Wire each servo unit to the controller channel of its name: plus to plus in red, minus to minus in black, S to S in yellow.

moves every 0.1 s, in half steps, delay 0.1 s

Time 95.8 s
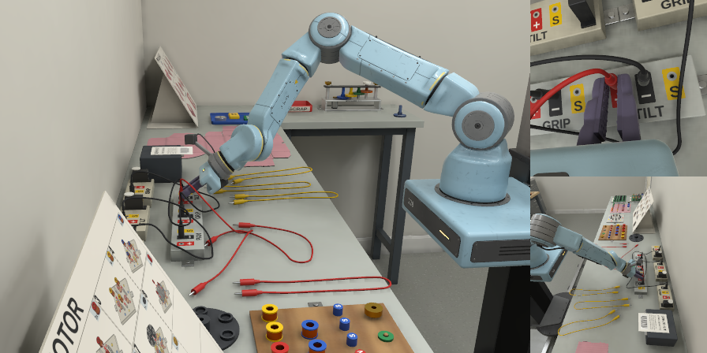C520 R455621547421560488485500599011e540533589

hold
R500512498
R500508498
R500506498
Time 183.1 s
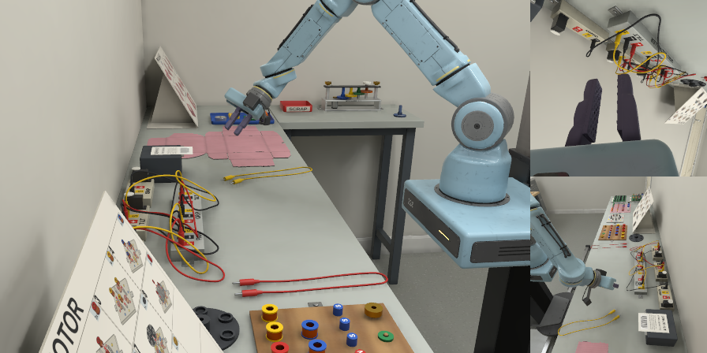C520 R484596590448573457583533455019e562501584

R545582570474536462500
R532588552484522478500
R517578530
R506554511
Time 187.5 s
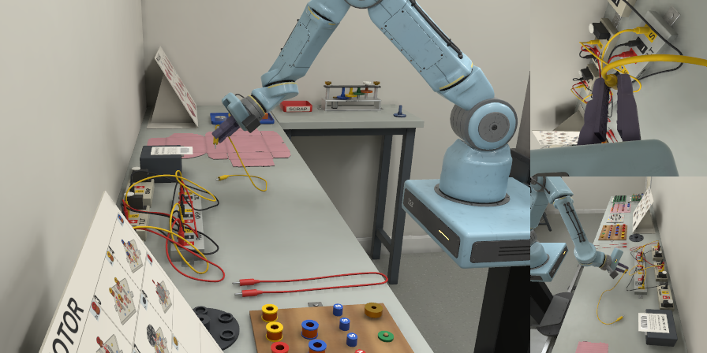C520 R473593564427563473529565570010e553499545

R466522412580456522500e491538374
R466546410570460518500e482562371
R468566412557468513500
R474578435534482509500
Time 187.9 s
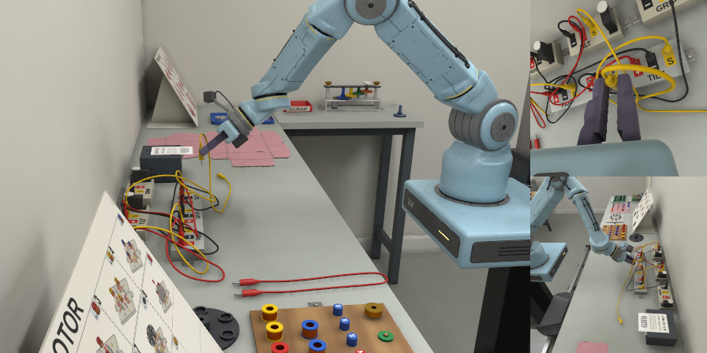C520 R466598545424563485493515599010e550507518

R484574464511494504500
R492558485
R497536492
R502516498
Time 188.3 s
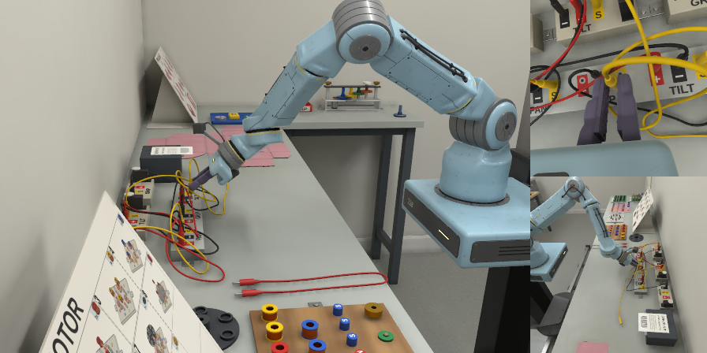C520 R462613535422562488485500599010e545523505

hold
hold
R496510501
R490518500
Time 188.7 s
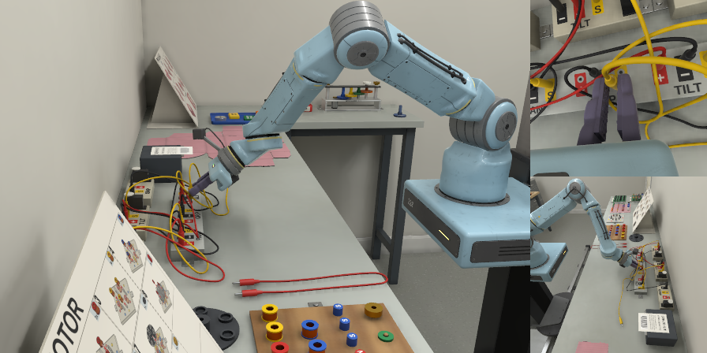C520 R462615535422562488485500599010e544524505

R484518498
R480512499
R482506501
R486504500
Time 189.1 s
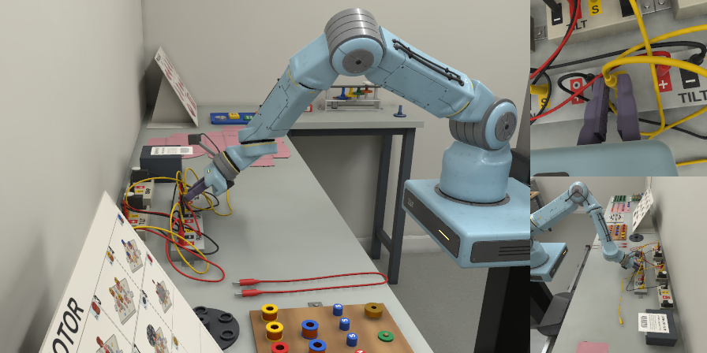C520 R459619535422562488485500599010e542528505

R492504501
R496508501
R500516500
R500524498
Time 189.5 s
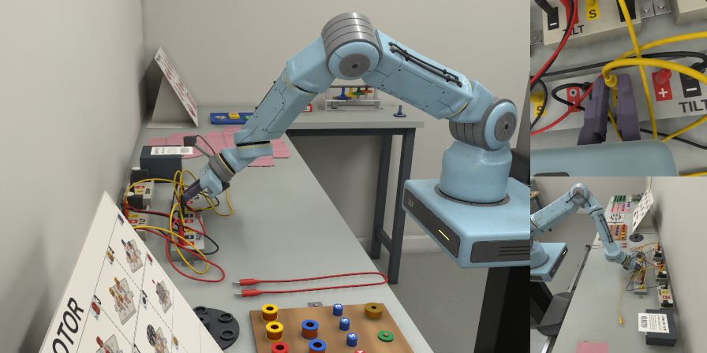C520 R457620535422562488485500599010e541530506

R500530498
R500534498
R500530500
hold
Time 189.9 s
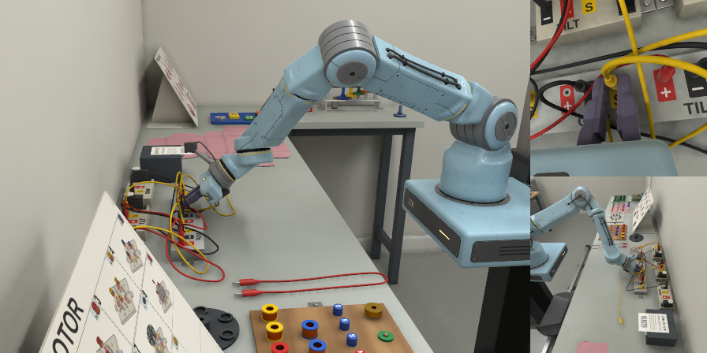C520 R457623535422561488485500599011e539533505

R502514500
R502508500
hold
hold
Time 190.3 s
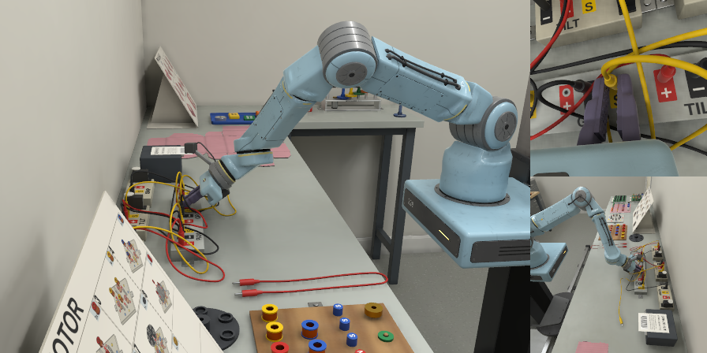C520 R456623535421561488485500599010e539533505

R502508500500500498510
R502508500500500498508
hold
hold
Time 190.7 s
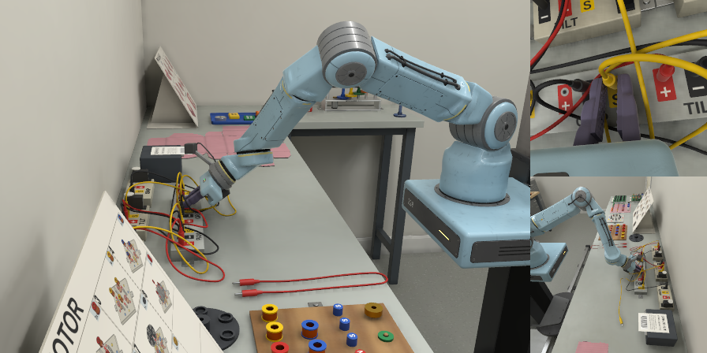C520 R457624535422561488485501599016e539533505

R503498495
R508492497
R516478500
R525462504
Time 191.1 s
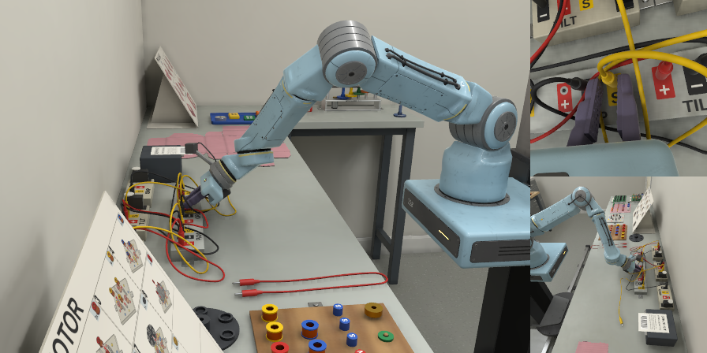C520 R457624535422561488485500599017e540532505

R530442514500502498500
R530418526496508499500
R526414536483528495500
R521434545464556489500
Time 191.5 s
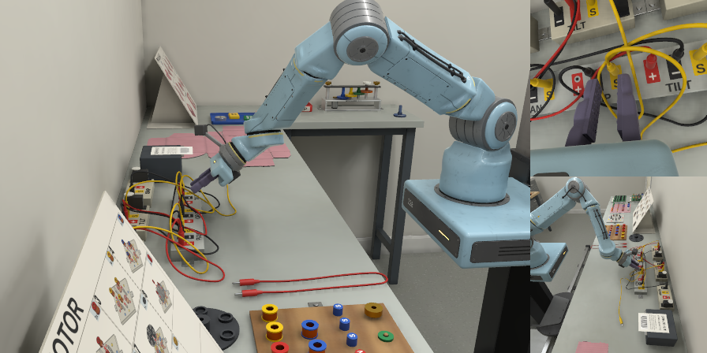C520 R463611538422562489487502599019e546520507

R516452548453576487500
R516464550447584484500
R516474548447586484500
R514480550449584484500
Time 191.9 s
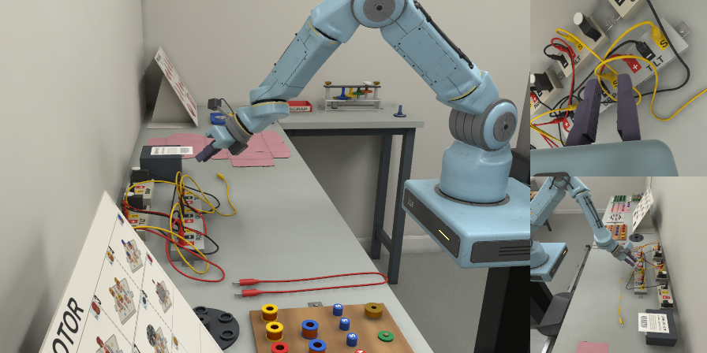C520 R467599548428569507539532587019e553504518

R513486547449584484500
R514488548449584486500
R513492545447586484500
R513496543447586484500e495500570
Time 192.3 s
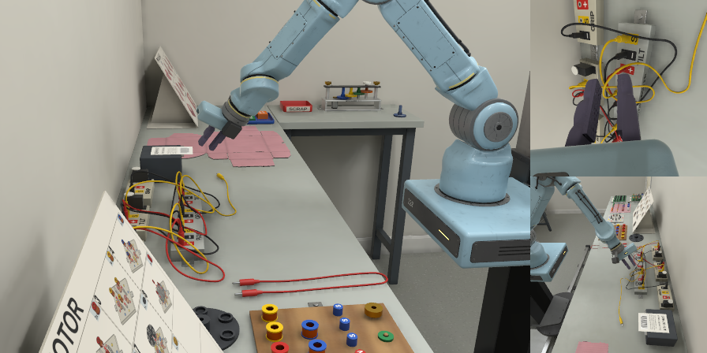C520 R470596557443580519579547539019e556497538

R510502541450584490500e493506544
R508504541453586499500e492508526
R507504543463588512500
R503504546471592523500
